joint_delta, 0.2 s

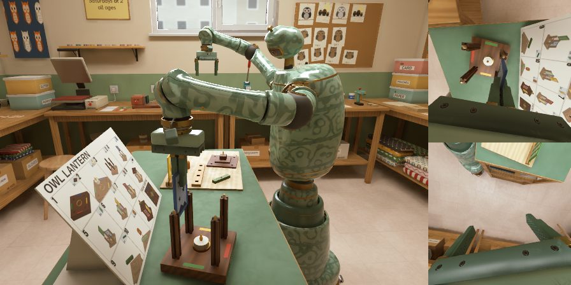R joints 153 45 -122 78 -105 132 -146, 504 -341 396, 1 2 -100, 82 57 2, 110. L joints 118 80 -95 66 -138 127 23, 432 648 207, 0 1 -100, 99 -12 0, 3. Torso joints 258. Base. Camera 289 1186 481, 11 -94 -31, -99 -11 0

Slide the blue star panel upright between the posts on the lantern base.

R500500500499500500500500 L444512509516556424552498 B500500500
